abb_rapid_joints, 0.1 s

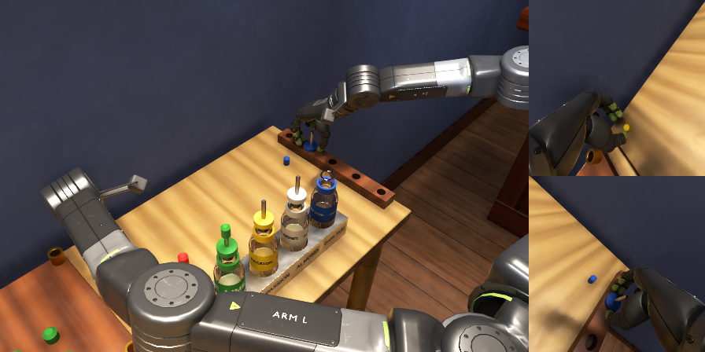R joints 96 22 -103 72 -109 49 -137, 646 -67 41, 0 0 -100, 95 31 0, 39, tips 15 20 124, 23 73 125, 6 74 126, -10 40 66, -21 39 59. L joints 96 48 -104 47 112 -46 -20, 664 449 50, 0 0 -100, -98 21 0, 27, tips 15 -26 124, 23 -67 125, 6 -68 125, -10 -40 66, -22 -39 60. Torso joints 265. Base. Camera -27 530 775, 60 -41 -69, -56 -83 0
T_ROB_R: MoveAbsJ [95.8,22.0,-102.5,72.2,-109.2,49.4,-137.2], vmax, fine, tool0;
T_ROB_R: g_MoveTo 39.0;
T_ROB_R: Set_thumb [14.8,19.6,124.3];
T_ROB_R: Set_index [23.5,73.1,125.4];
T_ROB_R: Set_middle [6.3,74.0,125.6];
T_ROB_R: Set_ring [-10.3,39.9,66.1];
T_ROB_R: Set_little [-21.2,39.4,59.3];
T_ROB_L: MoveAbsJ [95.7,47.9,-104.2,46.6,111.7,-45.9,-20.0], vmax, fine, tool0;
T_ROB_L: g_MoveTo 26.9;
T_ROB_L: Set_thumb [14.9,-25.5,124.1];
T_ROB_L: Set_index [23.3,-67.2,125.2];
T_ROB_L: Set_middle [6.3,-67.6,124.8];
T_ROB_L: Set_ring [-10.0,-40.1,66.3];
T_ROB_L: Set_little [-21.7,-38.7,59.7];
Set_torso [264.9];
Set_base [0.0,0.0,0.0];

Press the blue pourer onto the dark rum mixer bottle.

T_ROB_R: MoveAbsJ [95.8,22.1,-102.6,72.3,-109.3,49.3,-137.1], vmax, fine, tool0;
T_ROB_R: g_MoveTo 12.8;
T_ROB_R: Set_thumb [14.8,30.5,124.3];
T_ROB_R: Set_index [23.5,61.1,125.4];
T_ROB_R: Set_middle [6.3,61.0,125.6];
T_ROB_R: Set_ring [-10.3,39.9,66.2];
T_ROB_R: Set_little [-21.6,39.4,58.6];
T_ROB_L: MoveAbsJ [95.7,47.9,-104.2,46.6,111.7,-46.0,-20.0], vmax, fine, tool0;
T_ROB_L: g_MoveTo 27.0;
T_ROB_L: Set_thumb [15.1,-25.5,124.1];
T_ROB_L: Set_ring [-10.1,-40.3,65.8];
T_ROB_L: Set_little [-21.4,-38.7,59.7];
Set_base [0.1,0.1,0.0];
